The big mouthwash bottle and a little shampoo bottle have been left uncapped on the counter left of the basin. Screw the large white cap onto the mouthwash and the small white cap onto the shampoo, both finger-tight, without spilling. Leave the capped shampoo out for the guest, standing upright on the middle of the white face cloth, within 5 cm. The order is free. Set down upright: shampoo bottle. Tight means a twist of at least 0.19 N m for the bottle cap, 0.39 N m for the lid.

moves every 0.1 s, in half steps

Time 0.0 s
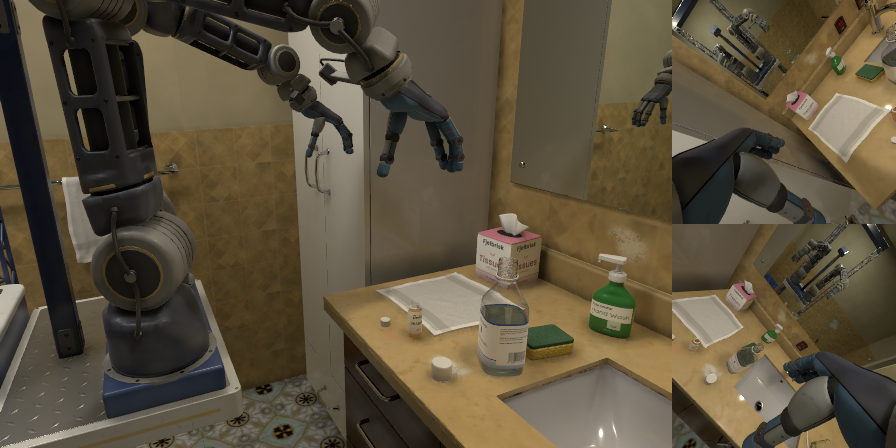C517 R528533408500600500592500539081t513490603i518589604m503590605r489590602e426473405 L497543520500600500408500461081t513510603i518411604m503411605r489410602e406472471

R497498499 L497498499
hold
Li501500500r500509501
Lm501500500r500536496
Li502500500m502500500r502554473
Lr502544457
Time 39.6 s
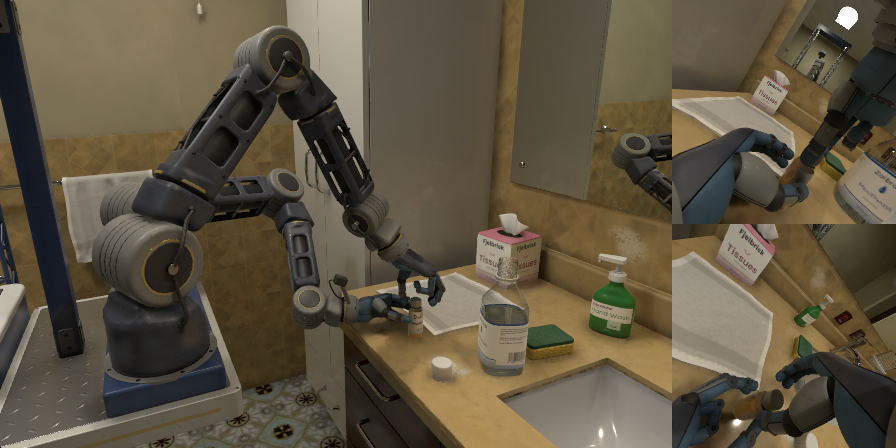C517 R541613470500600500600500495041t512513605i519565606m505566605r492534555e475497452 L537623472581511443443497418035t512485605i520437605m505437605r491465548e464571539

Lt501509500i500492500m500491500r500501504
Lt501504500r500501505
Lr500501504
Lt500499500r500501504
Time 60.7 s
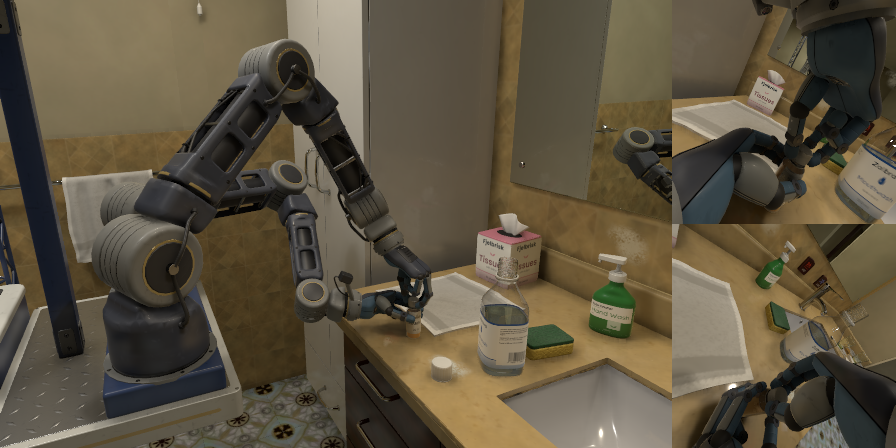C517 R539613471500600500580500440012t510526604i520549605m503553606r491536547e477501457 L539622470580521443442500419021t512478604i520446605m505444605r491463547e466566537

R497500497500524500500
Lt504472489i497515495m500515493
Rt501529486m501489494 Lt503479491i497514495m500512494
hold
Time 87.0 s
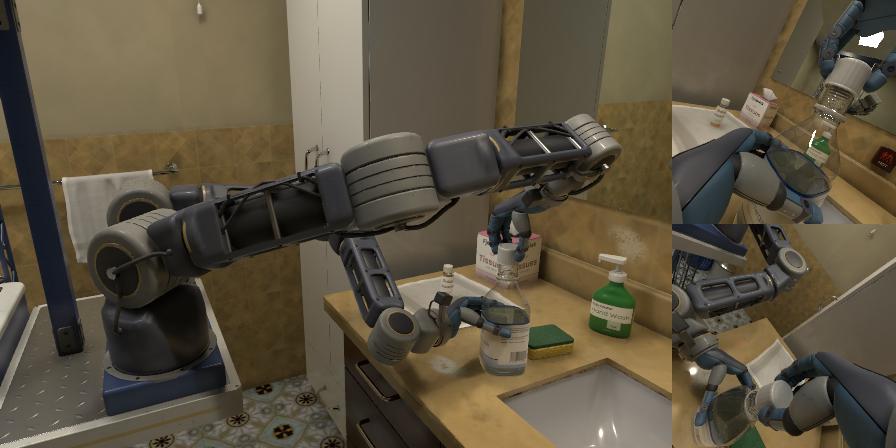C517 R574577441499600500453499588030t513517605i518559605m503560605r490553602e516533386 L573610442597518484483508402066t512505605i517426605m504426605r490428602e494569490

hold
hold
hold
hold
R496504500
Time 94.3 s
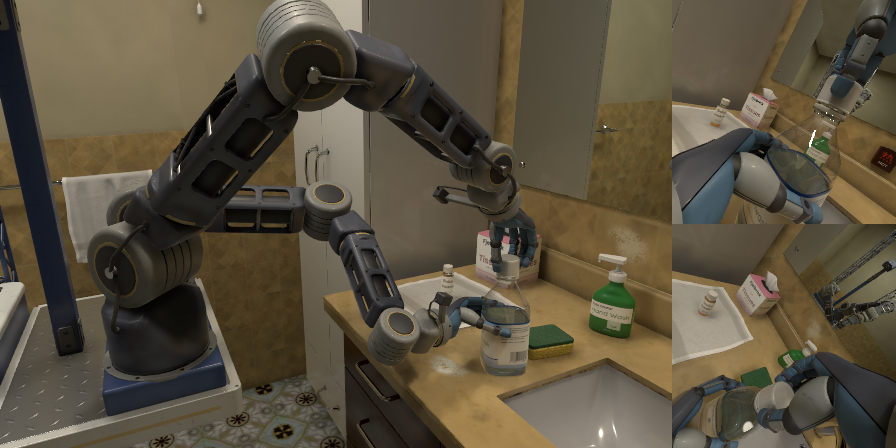C517 R574582442500600500579500561032t513515605i518559606m503560606r490559602e492497388 L573610442597518484483508402065t513504605i518426606m503427606r490428602e494569489

Rt500501499i500499499m500498499r500494500
Rt501514497i500493498m501496498
Rt502527492i499487496m501492497
Rt503534487i499482494m501489496
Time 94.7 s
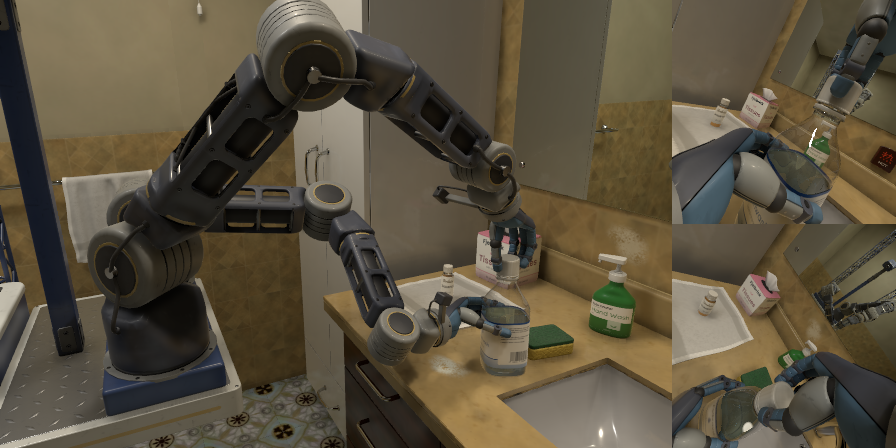C517 R574582442500600500579500561030t513517604i517558605m503560606r490554602e492497388 L573610442597518484483508402065t513504605i518426606m503427606r490428602e494569489

Rt503533488
R498496501500504500500t503533487i500480493m500487495r500498500
R498498501498528501500m500486495
R500500500498556501500
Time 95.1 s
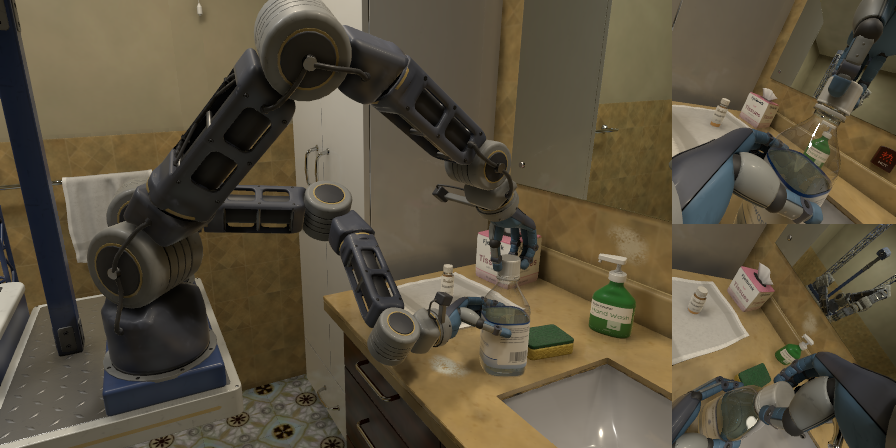C517 R574582442500600500587501549028t513518604i519558605m502560606r489554603e491494393 L573610442597518484483508402065t513504605i518426606m503427606r490428602e494569489

R499500503500568500500e469464621
R498498501500570500500t502531488i498482494e471478613 L496498502t499482502m501506499r499503500
R499498498500572500500t502530489r500498499
R499500498500576500500t502526492i498485496m501488496e480502614
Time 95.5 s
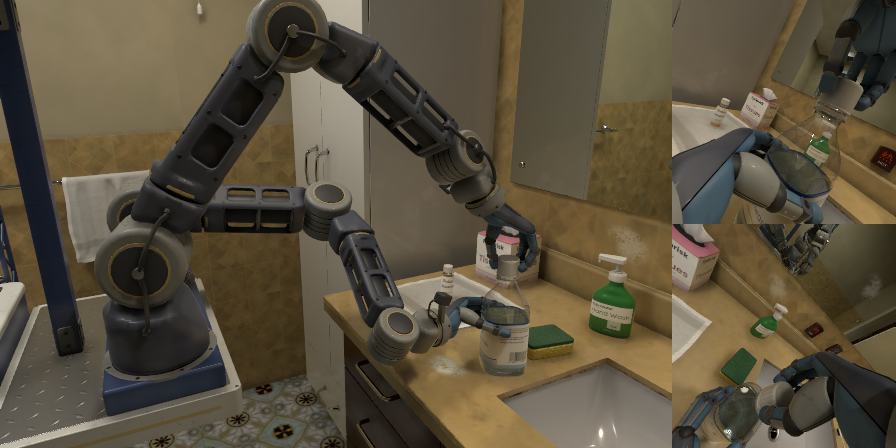C517 R574582442499600501600501498028t513518604i519557605m502560606r489553602e485489418 L573610442597518484482508402065t513504605i518426606m503427606r489428602e494569490

R499498498499584498500 L498498501
R501498497497582499500t502525492
R500498500498570501500m501489496
R499498498498558501500t501519495i498489497m501491497e511526537
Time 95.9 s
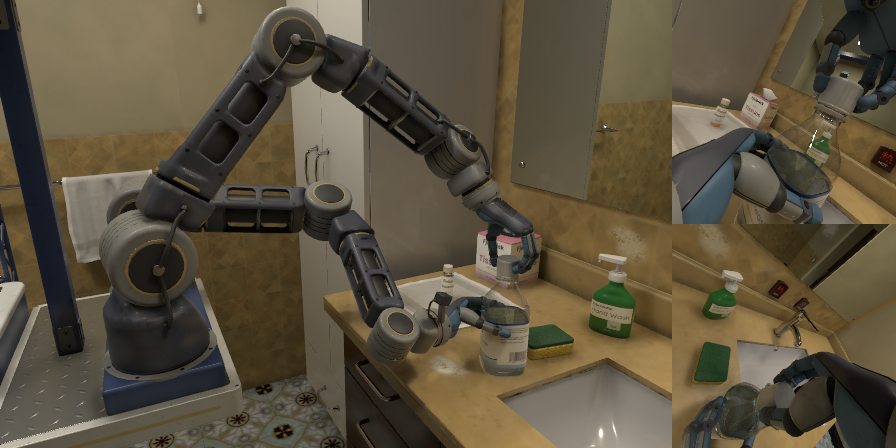C517 R575582442500600501584500446029t511517604i519557605m503560606r489553602e483493436 L573610442597518484482508402065t512504605i518426606m504427606r489428602e494569489

R497498499498550501500t502518495i498490497r501497499
R497500499500546500500t505522494i498489497m501490497
R497500499500544500500t507526492i499488496m501489496
R497500497500546500500t510532489i499485495m500487496r500495498
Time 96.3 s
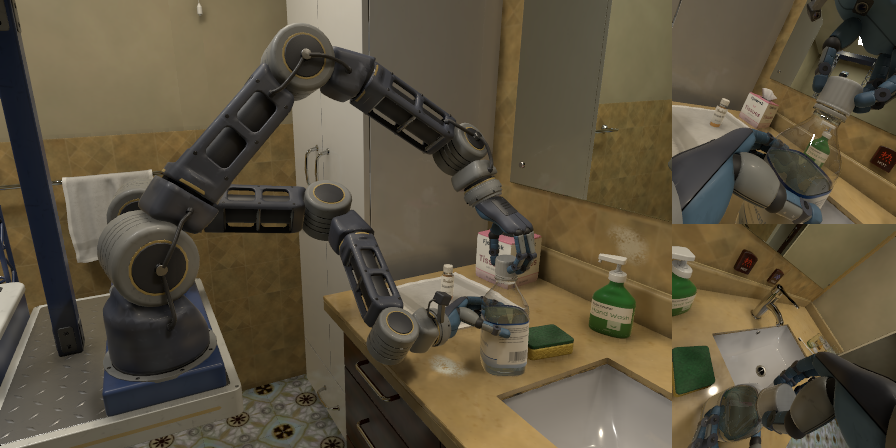C517 R575582441500600500561500421029t507516604i518555605m504560606r490554602e486498442 L573610442597518484482508402065t512504605i518426606m504427606r489428602e494569490

R497500499500546500500t511534488i499484495
R497500499500534500500t513535487i499485495m499486495
Ri499488496r501493498
Rt510533488i499489496
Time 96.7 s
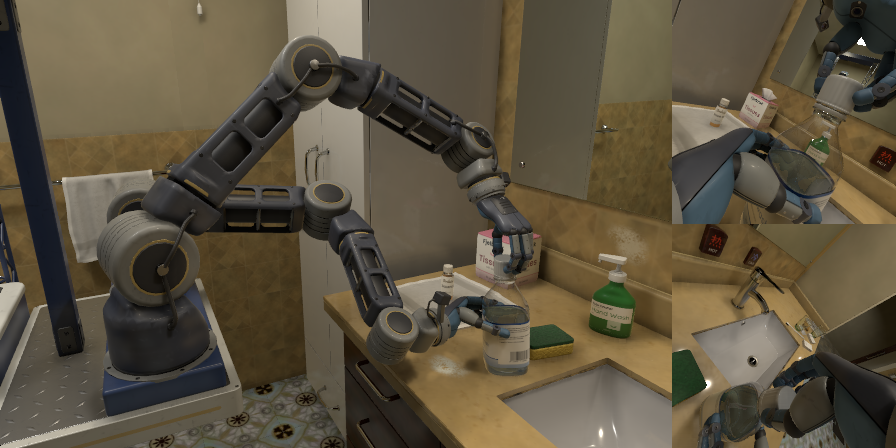C517 R575582441501600500545500411027t510517604i518553604m503560606r489555602e489502445 L573610442597518483482508402064t511504605i518427606m504427606r489429602e494569490

R496500500501502502500t510531489i499490497m500488496
Rt510529490i499491497r501494498
Rt510527492i499493498m500489497
R497502499500506500500t509525493
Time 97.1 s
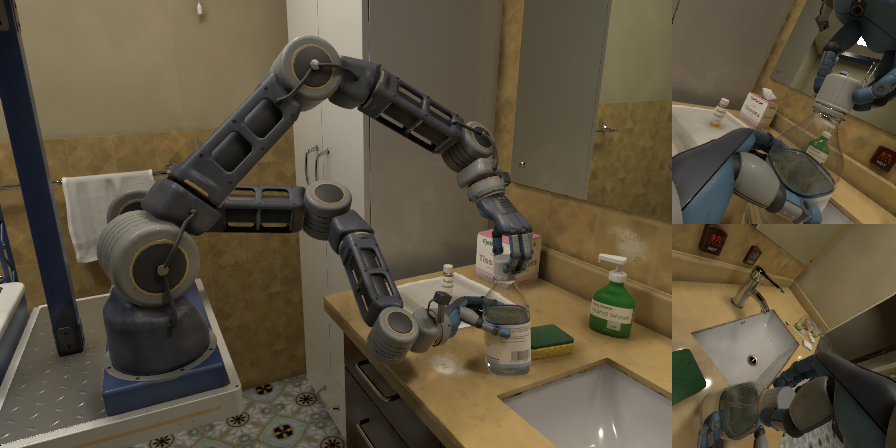C517 R575582441500600500545500411027t512517604i518553604m503560606r489555602e489502445 L573610442597518483482508402064t511504605i518427606m504427605r489429602e494569490

R497502499500514500500i499494498m500490497
R496502500500520500500t508524493
R495502498501522502500t505525493i500492499m500488497 Lt501482502i499513499r501503500
R496502500501516502500t496519494i500491498r501497499
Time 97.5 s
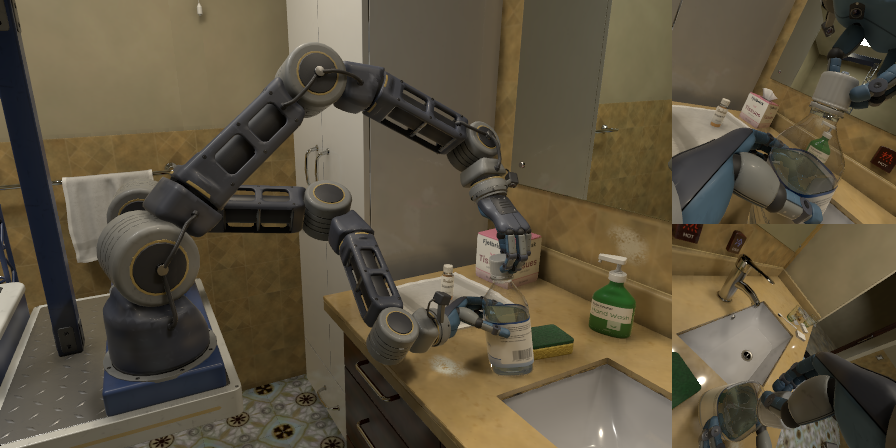C517 R575582441500600500532500405005t522534601i517547603m503554604r489553602e490504446 L573610442597518484482508402064t513504605i518427606m504428605r490429602e494569490

R496500500500508500500i500493498
Rt494503500i500497499m501494499
Rt495498502i500499501m501496500
Rt495495502i500500501r500500501
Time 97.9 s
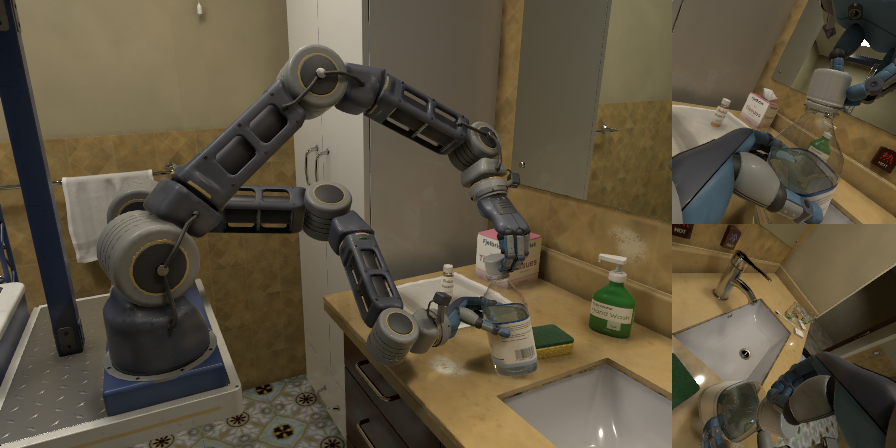C517 R575582441500600500530500405000t517536601i517546604m504550604r490552601e491505447 L573610442597517484483508402064t513504605i518427605m504428605r490430602e494570490

Rt496493502i500503501m500500501r500503501
Rt496485503i501512502m500510501r500510501
Rt497477503i501521501m500518501r500516500
Rt497477502i500521500m500515500r500512500
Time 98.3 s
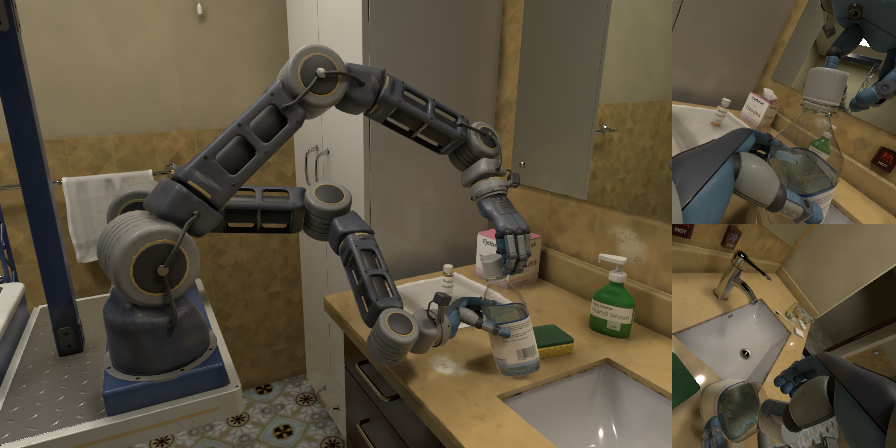C517 R575582441500600500530500405029t514520604i518561606m504562606r489564603e491505447 L573610442597517484483508402064t513504605i517427605m504428605r490430602e494570490

Rt498480501m500512500r500510500
Rt498488500i500506500
Rt500497500
hold
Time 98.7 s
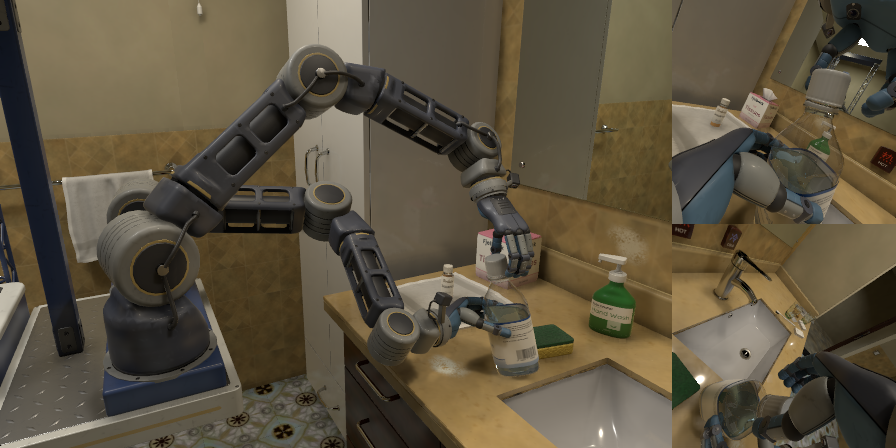C517 R574582441500600500530500405052t512506605i518571605m504570605r489571603e491505447 L573610442597517484483508402064t513504605i517427605m504428605r490430602e494570489

Rt500502500
Rt500502500
Rt500501500 L498498501
hold
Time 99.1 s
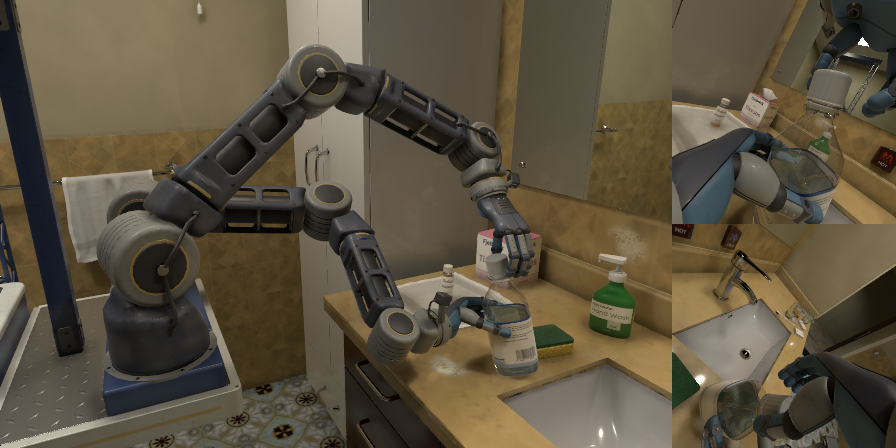C517 R575582441500600500530500405050t513508605i518571605m504570605r489571603e491505447 L573610442597518484483508402064t513504605i517427605m504428605r490430602e494569489

hold
hold
hold
L496496502502500504500
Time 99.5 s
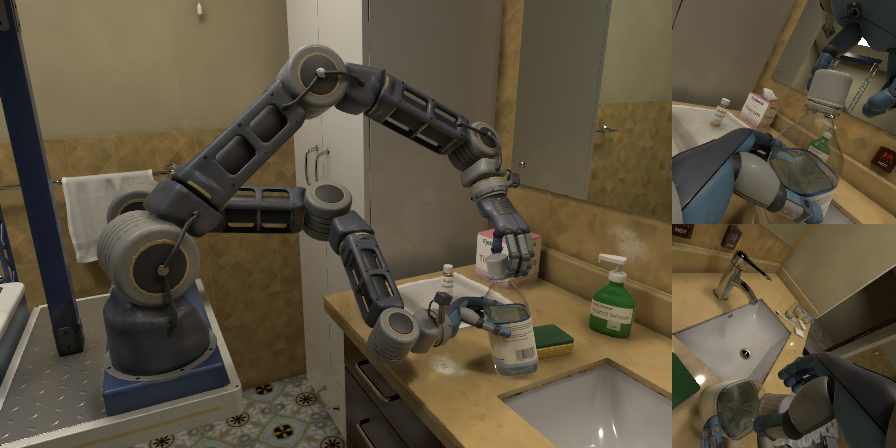C517 R575582441500600500530500405050t513508605i518571605m504570605r489571603e491505447 L573610442597518484483508402064t513504605i517427605m504428605r490430602e494569490

L496496502503500507500
L496494502504500509500
L496494500505500513500t498482502m499504500
L496494500506500515500
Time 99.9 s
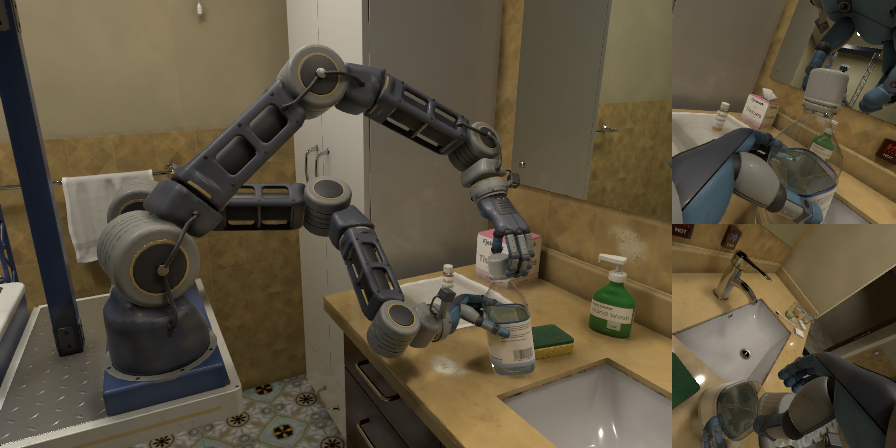C517 R575582441500600500530500405050t513508605i518571605m504570605r489571603e491505447 L572610442595527485482510402064t512504605i517427605m503428606r490430603e494567490

R497498499500494500500 L494492502504500516500
R498498501500464500500 L494492502504500516500
R498498501500432500500 L496494502505500513500
R498498501502410499500 L498498501504500509500
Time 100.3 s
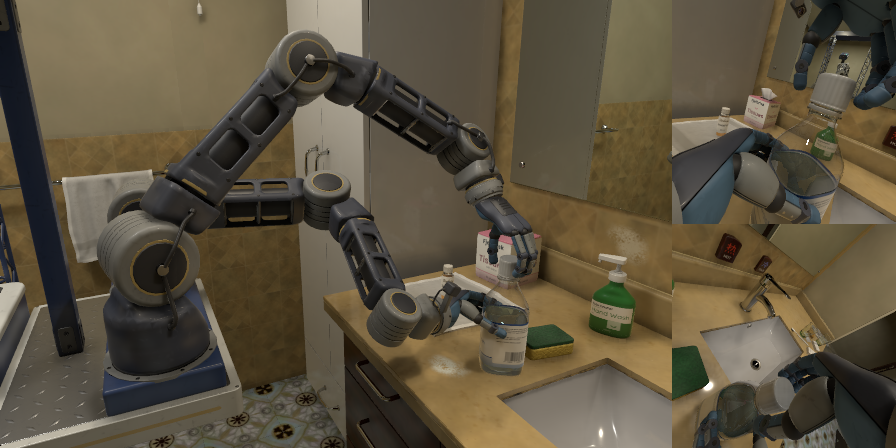C517 R575582441500600500561500421050t513508605i518571605m504570605r489571603e487500444 L572609443592537486481511403064t510504605i517427605m502428606r490429602e494564491

R498498501502400499500 L498502501502500506500
R498498501500396500500
R498498501500398500500 L497502499
R498498501502410499500
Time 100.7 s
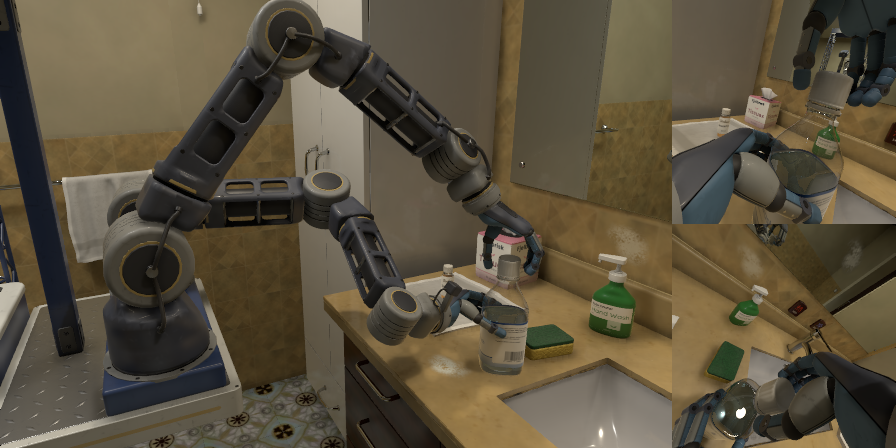C517 R574583441500600500599500485050t513508605i518571605m504570605r489571603e483490430 L572610443591539486481512403064t511504605i517427605m503428606r490429602e494564491

R498498501502424499500 Lt501482502
R500496500502448499500
R499494498502476499500
hold
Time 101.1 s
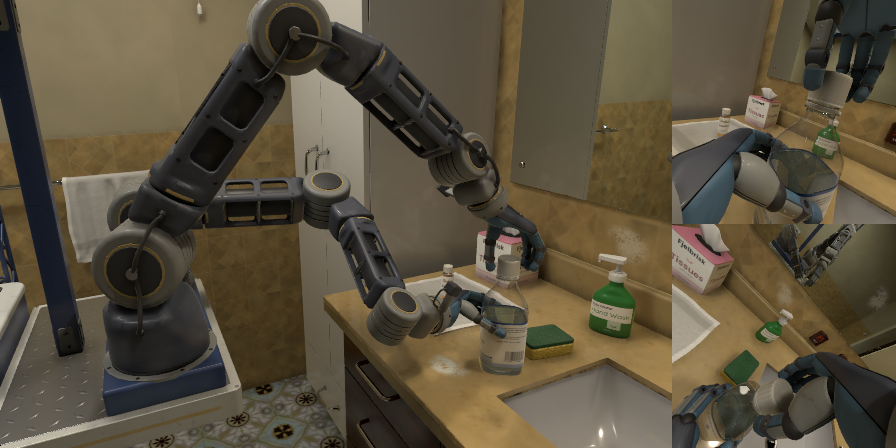C517 R574582442500600500599500517050t513508605i518571605m504570605r489571603e486489413 L572610443591539486481512403064t512504605i517427605m503428606r490430602e494564492

R498498501
R499498498500502500500
hold
hold
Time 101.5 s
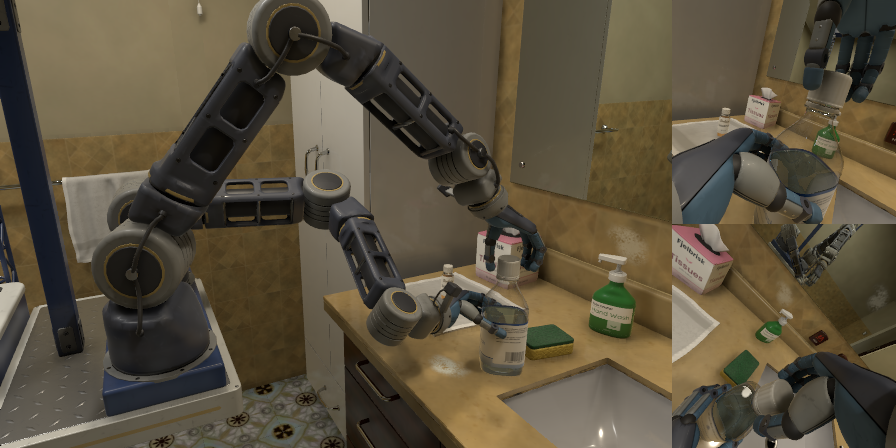C517 R575582441500600500599500516050t513508605i518571605m504570605r489571603e486489413 L572610443591539486480512403064t512504605i517427605m503428606r490430602e494564491

Rt500501500i500499500m500499500r500499500
Rt500512500i500488500m500488500r500488500
hold
Rt500511500i500488500m500487500r500487499
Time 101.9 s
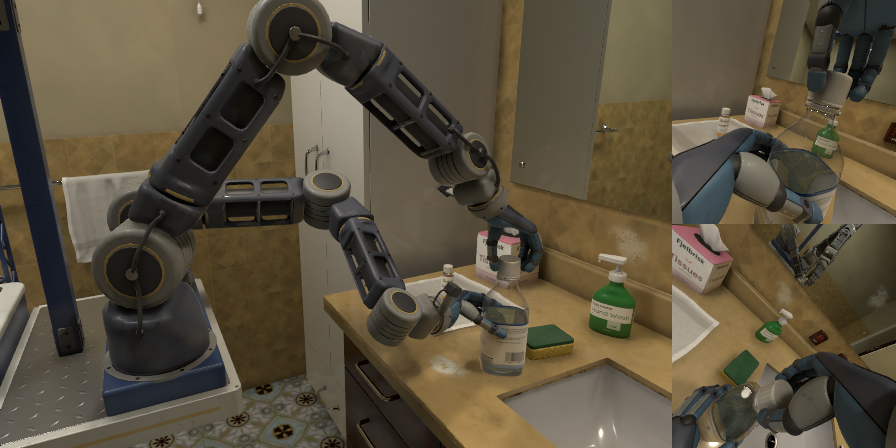C517 R575582441500600500599500516033t513515605i518561606m504561606r489561603e486489413 L572610442591539486480512403064t512504605i517427605m503428606r490430602e494564491

Rt500499500m500499500r500494499
Rt501509498i500495499m500497499r500496500
Rt502524493i499489496m500494497
Rt503537486i499482493m500489496
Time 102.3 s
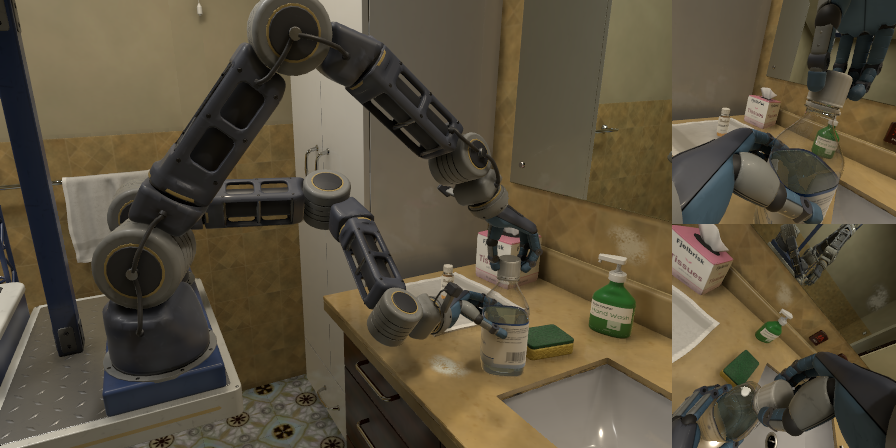C517 R575582441500600500599500516030t513517604i518560605m503561606r489555602e486489413 L572610443591539486480512403064t513504605i518427605m503428606r490430602e494564491

R497498499t503536485i499479492m500488495
Rt503536485i499477492m501485495r500497500
Rt503535485
hold
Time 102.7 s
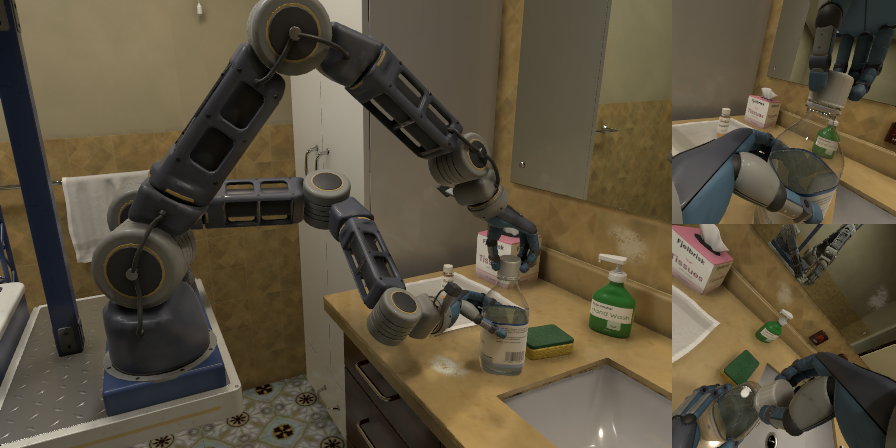C517 R575582441500600500599500516029t513519604i518560605m503561606r489553602e486489413 L572610443591539486481512403064t513504605i518427605m503428606r490430602e494564491

hold
hold
hold
hold
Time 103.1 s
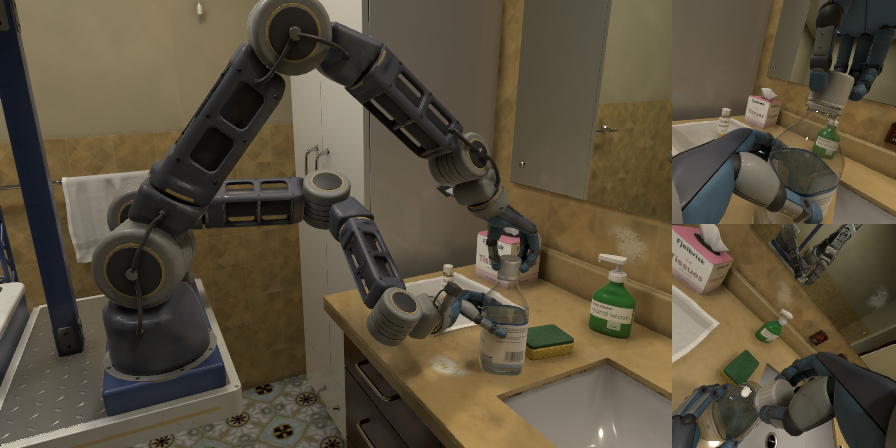C517 R575582441500600500599500516029t513519604i518560605m504561606r489552602e486489413 L572610443591539487481512403064t513504605i518427605m503428606r490430602e494564491

hold
hold
hold
R498500501500510500500
R499500498500528500500
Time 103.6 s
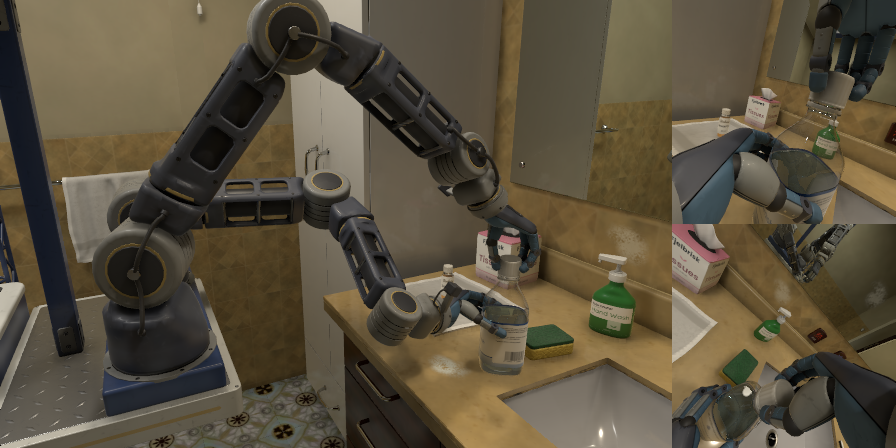C517 R575582441500600501599500510029t512519604i518560605m504561606r489552602e486489414 L572610443591539487481512403064t512504605i518427605m503428606r490430602e494564491

R497502499500540500500 Lm501505499r499502500
R497502499500542500500
R499502498498532501500t508535485m500484494r500497499
hold
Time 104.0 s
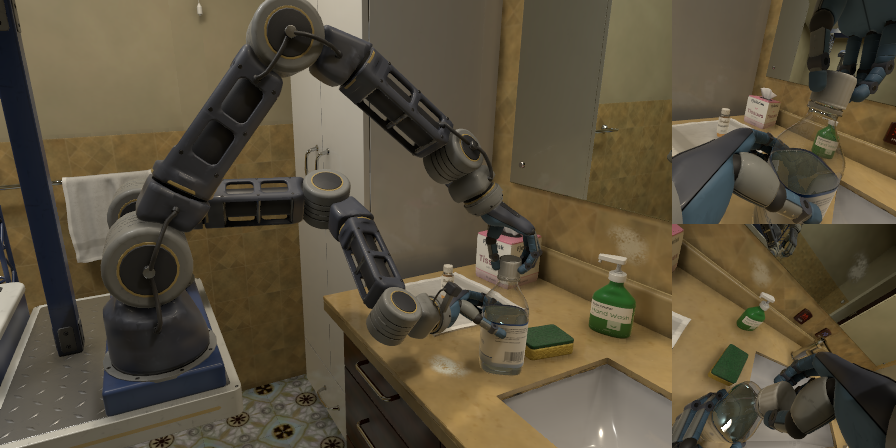C517 R575582441500600500599500486029t506518604i519557605m504561606r489553603e483490427 L572610443591539486480512403064t512504605i518427605m504428606r489429603e494563491

Rt512536485i498481493r501495498
R497502499500502500500
Rt514537485
hold
